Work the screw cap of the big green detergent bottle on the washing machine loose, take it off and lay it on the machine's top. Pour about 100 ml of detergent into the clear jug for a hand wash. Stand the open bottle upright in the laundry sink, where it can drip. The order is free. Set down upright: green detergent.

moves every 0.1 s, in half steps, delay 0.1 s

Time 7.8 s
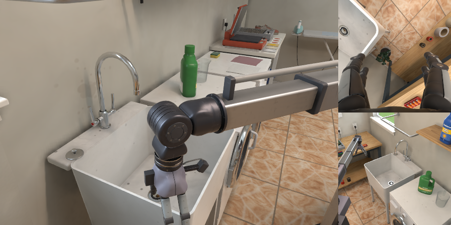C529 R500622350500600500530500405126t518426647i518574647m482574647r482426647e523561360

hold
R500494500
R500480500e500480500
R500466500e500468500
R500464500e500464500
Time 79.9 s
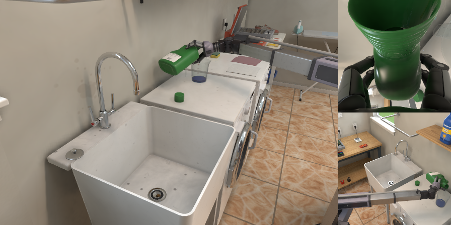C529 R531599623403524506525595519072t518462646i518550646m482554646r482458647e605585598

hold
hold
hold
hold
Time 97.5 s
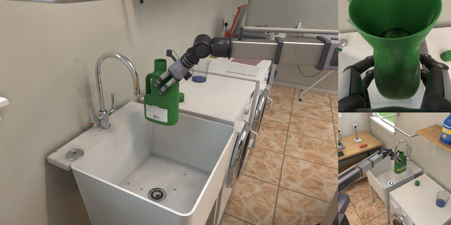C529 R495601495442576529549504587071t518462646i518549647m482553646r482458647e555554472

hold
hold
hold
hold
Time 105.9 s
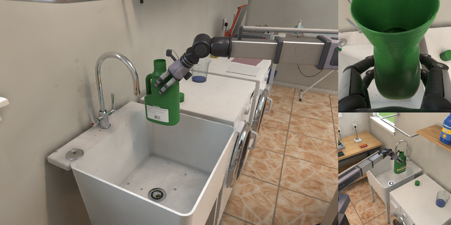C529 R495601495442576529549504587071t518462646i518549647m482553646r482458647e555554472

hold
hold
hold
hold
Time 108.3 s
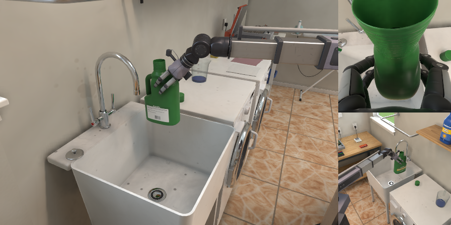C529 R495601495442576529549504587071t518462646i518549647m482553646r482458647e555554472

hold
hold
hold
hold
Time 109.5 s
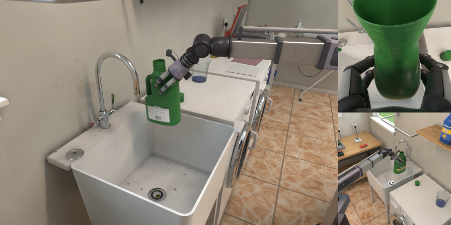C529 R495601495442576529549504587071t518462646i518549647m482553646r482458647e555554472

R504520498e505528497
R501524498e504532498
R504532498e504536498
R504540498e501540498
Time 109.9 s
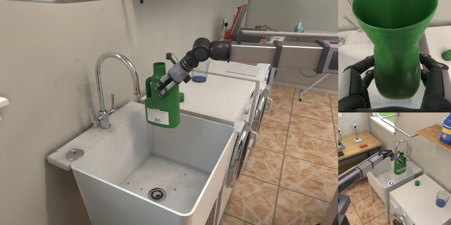C529 R495606495442576529549504587071t518462646i518549647m482553646r482458647e555560472

R504548498e500544500
R504550498e499546502
R503548500e500546500
R504546498e501544498
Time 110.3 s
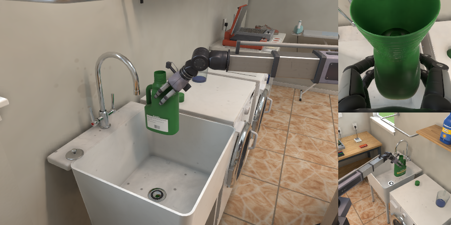C529 R495616495443577529549504587071t518462646i518549647m482553646r482458647e555570472

R501546498e500544500
R504546498e501544498
R503548500e500546500
R504548498e503546500
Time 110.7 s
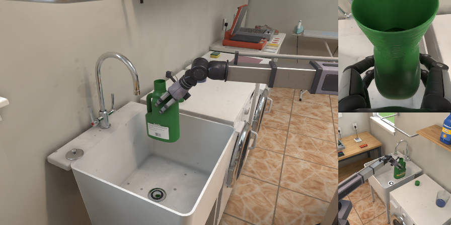C529 R495626495443577529549504587071t518462646i518549647m482553646r482458647e555580472

R503546500e501544498
R503546500e501546498
R504548498e501544498
R501548498e501544498
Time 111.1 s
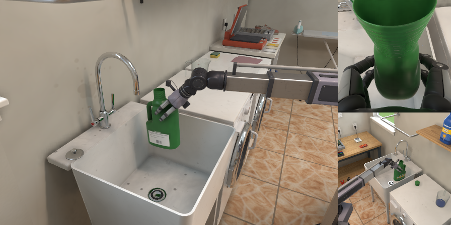C529 R495636495443577529549504587071t518462646i518549647m482553646r482458647e554590472

R504548498e501544498
R503548500e501546498
R504546498e504546498
R503544500e504544498
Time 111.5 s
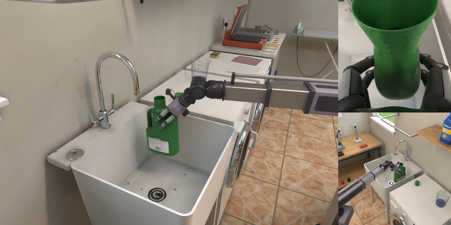C529 R495645495443577529549504587071t518462646i518549647m482553646r482458647e554597472

R504548498e501546498
R504548498t500532491i501447483m501445485r501551481e501546498
R501546498e501546498
R504544498e501544498
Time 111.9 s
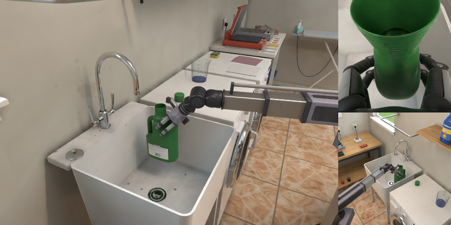C529 R495656495443577529549504587071t518462646i518549647m482553646r482458647e555610472

R503546500i501447484m501445486r501551482e501544498
R504548498e501544498
R501548498e500546500
R503546500e501544498
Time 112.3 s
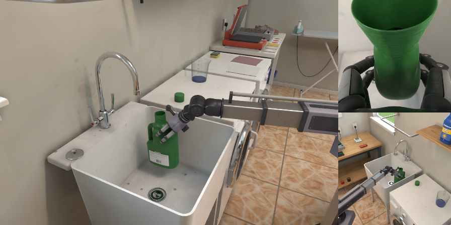C529 R495666495443577529549504587071t518462646i518549647m482553646r482457647e555620472

R504546498e501544498
R503546500e501544498
R504544498e503546497
R501540498e504544498
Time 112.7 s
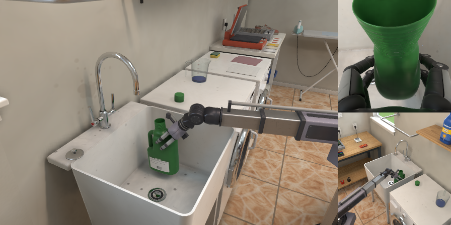C529 R495676495443577529549504587071t518462646i518549647m482553646r482457647e555630472

R504532498e507542495
R503524500e505532497
R503514500e505522497
R501506498e504514498
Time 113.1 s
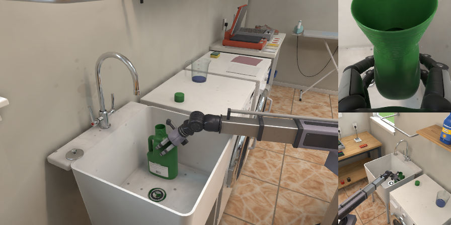C529 R495683495442576529549504587071t518462646i518549647m482553646r482457647e555636472

R501502498e500508500
Ri501447484m501445486r501551482e499506502
Ri501447484m501445486r501551482
Ri501447484m501445486r501551482
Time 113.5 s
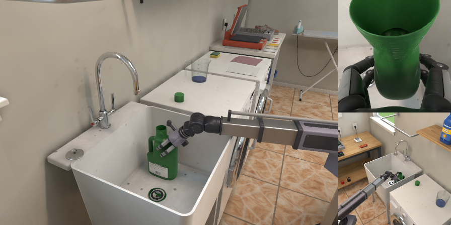C529 R495683495442576530549504587071t518462646i518549647m482553646r482457647e556637472

Ri501447484m501445486r501551482
Ri501447484m501445486r501551482
Ri501447484m501445486r501551482
Ri501447484m501445486r501551482
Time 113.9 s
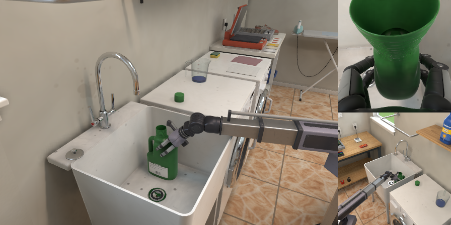C529 R495683495442576530549504587071t518462646i518549647m482553646r482457647e556637472

Ri501447484m501445486r501551482
R501494498500500500500i501447484m501445486r501551482
Ri501447484m501445486r501551482
Ri501447484m501445486r501551482
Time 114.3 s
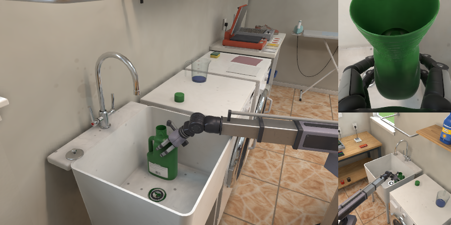C529 R495683495442576530549504587071t518462646i518549647m482553646r482457647e556636471

R503498500i501447484m501445486r501551482
R503492500i501447484m501445486r501551482
Ri501447484m501445486r501551482
Ri501447484m501445486r501551482
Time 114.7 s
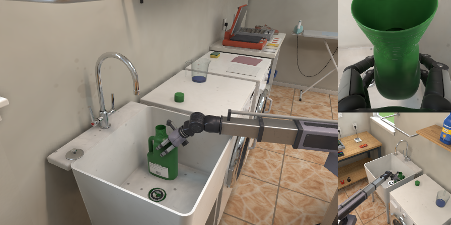C529 R495682495442576529549504587071t518462646i518549647m482553646r482457647e555635472

Ri501447484m501445486r501551482
Ri501447484m501445486r501551482
Ri501447484m501445486r501551482
R501504498t500521496i501463494m501462495r501535492
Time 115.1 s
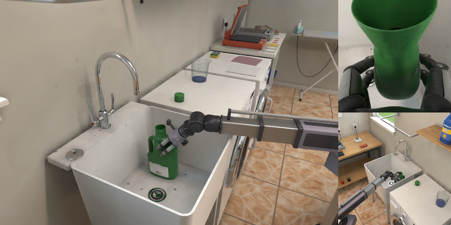C529 R495682495442576529549504587071t518462646i518549647m482553646r482457647e555635472

Rt500505499i500491500m500491500r500509499
R501500498t500499500i500501500m500501500r500499500
Rt500499500i500501500m500502500r500499500
Rt500499500i500502500m500502500r500499500
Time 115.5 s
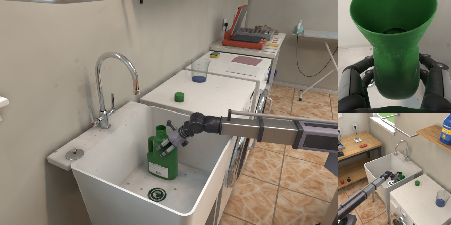C529 R495683495442576530549504587075t518460646i518550647m482554646r482455647e555636471

Rt500498500i500502500m500502500r500498500
Rt500490500i500507500m500506500r500493500
Rt500484500i500512500m500510500r500488499
Rt500483500i500513499m500511500r500487499
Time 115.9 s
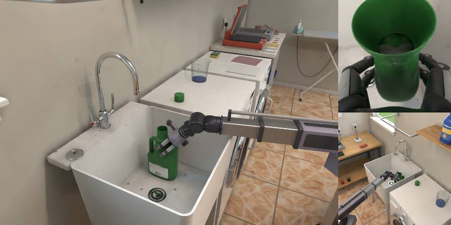C529 R495683495441575530549504587085t518454646i518555647m482558646r482451647e556636471

Ri500507499m500506500
Ri500501500m500501500
Ri500497500m500497500r500498500
Ri500496500m500496500
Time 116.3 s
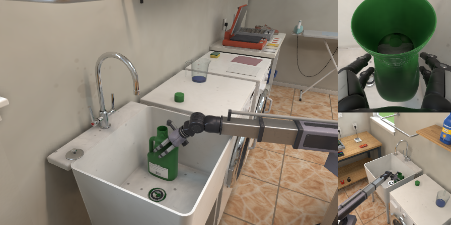C529 R495683495442576530549504587107t518440646i518563646m482566646r482441646e556636471

Ri500497500m500496500
Rm500496500
hold
hold
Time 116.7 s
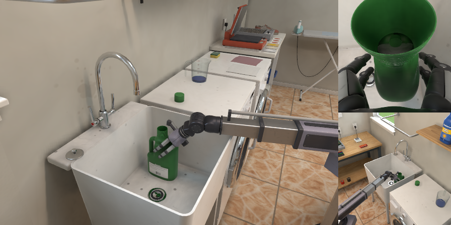C529 R495683495442576530549504587105t518440646i518560646m482561646r482440646e556636471

hold
R500498500
R500492500e499490502
R500482500e500480500
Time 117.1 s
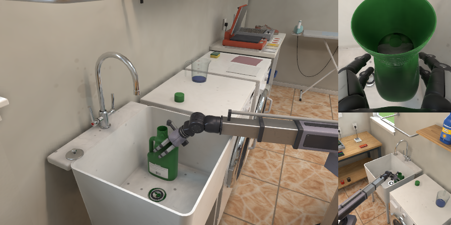C529 R495682495442576530549504587104t518440646i518560646m482560646r482440646e556636471

R500470500e500470500
R500458500e503460500
R500448500e504454498
R500444500e507454498
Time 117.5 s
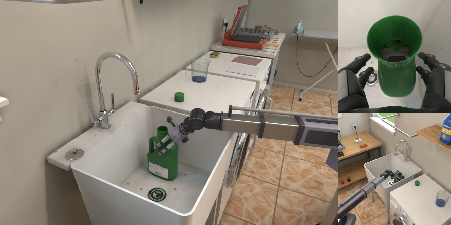C529 R495677495442576530549504587104t518440646i518560646m482560646r482440646e556630471

R500444500e504456498
R500446500e503454500
R500448500e500454500
R500448500e501456498
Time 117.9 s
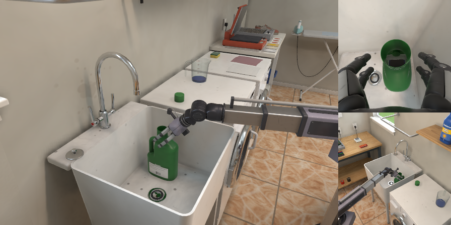C529 R495665495440574530549504587104t518440646i518560646m482560646r482440646e556618471

R500448500e501456498
R500448500e500454500
R500446500e502454501
R500446500e503456500
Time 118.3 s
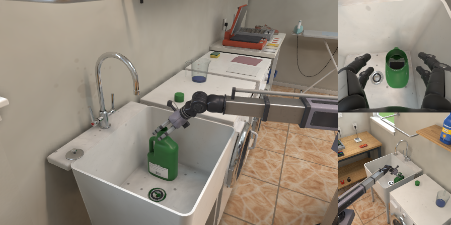C529 R495655495440574530549504587104t518440646i518560646m482560646r482440646e556608471

R500446500e503454500
R500448500e500454500
R500450500e500454500
R500450500e500456500
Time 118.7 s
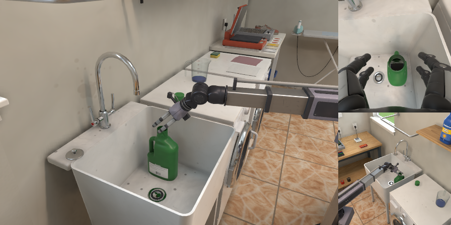C529 R495645495440574530549504587104t518440646i518560646m482560646r482440646e556598471

R500452500e499454502
R500460500e495456503
R500472500e496468502
hold
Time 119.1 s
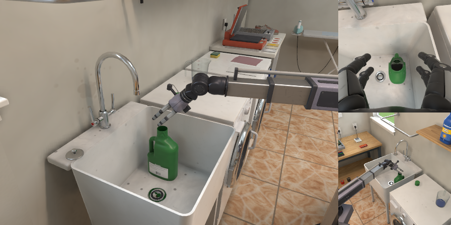C529 R495636495442576530549504587104t518440646i518560646m482560646r482440646e555589471

hold
hold
hold
hold
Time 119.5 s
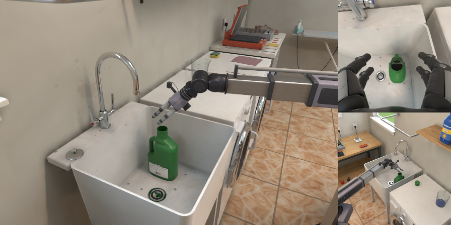C529 R495635495442576530549504587104t518440646i518560646m482560646r482440646e556589471

hold
hold
hold
hold
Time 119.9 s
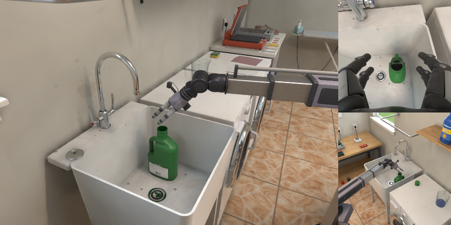C529 R495635495442576530549504587104t518440646i518560646m482560646r482440646e556589471

hold
hold
hold
hold
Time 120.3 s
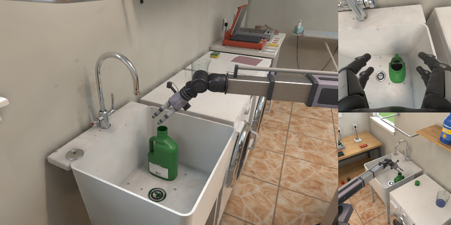C529 R495635495442576530549504587104t518440646i518560646m482560646r482440646e556589471

hold
hold
hold
hold
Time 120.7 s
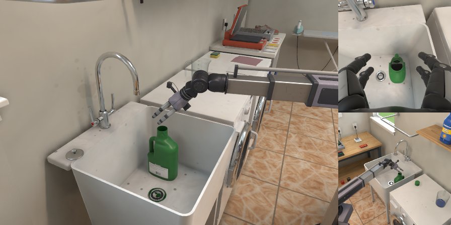C529 R495635495442576530549504587104t518440646i518560646m482560646r482440646e556589471

done
